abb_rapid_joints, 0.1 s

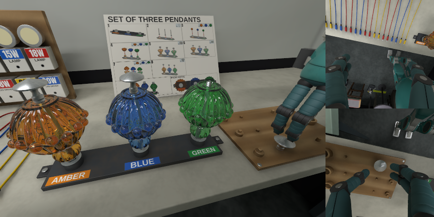R joints 81 97 -89 134 84 -65 -45, 309 -335 74, -1 0 -100, -18 98 1, 46, tips 0 -32 145, 12 31 146, -12 31 147. L joints 10 125 10 117 -55 82 -55, 335 372 292, 0 0 -100, 7 -100 0, 126, tips 0 75 145, 12 -74 147, -12 -74 147. Torso joints 471. Base. Head -18 32. Camera 193 -27 243, 80 -26 -53, -31 -95 0
T_ROB_R: MoveAbsJ [80.7,97.1,-89.3,133.9,84.1,-64.6,-44.7], vmax, fine, tool0;
T_ROB_R: g_MoveTo 45.7;
T_ROB_R: Set_thumb [0.0,-32.0,145.2];
T_ROB_R: Set_index [11.5,30.7,146.4];
T_ROB_R: Set_middle [-11.5,30.8,146.9];
T_ROB_L: MoveAbsJ [10.2,125.2,10.3,116.5,-55.1,81.5,-55.4], vmax, fine, tool0;
T_ROB_L: g_MoveTo 126.1;
T_ROB_L: Set_thumb [0.0,75.1,145.4];
T_ROB_L: Set_index [11.5,-74.1,146.5];
T_ROB_L: Set_middle [-11.5,-74.1,146.5];
Set_torso [470.7];
Set_base [0.0,0.0,0.0];
Set_head [-17.9,32.3];

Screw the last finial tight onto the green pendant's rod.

T_ROB_R: MoveAbsJ [79.4,95.3,-91.6,132.9,81.0,-62.4,-43.5], vmax, fine, tool0;
T_ROB_R: g_MoveTo 46.0;
T_ROB_R: Set_thumb [0.0,-32.6,145.2];
T_ROB_R: Set_index [11.5,31.0,146.4];
T_ROB_R: Set_middle [-11.5,30.2,146.6];
T_ROB_L: MoveAbsJ [10.3,125.2,10.3,116.5,-55.1,81.6,-55.4], vmax, fine, tool0;
Set_base [-0.1,0.0,0.0];
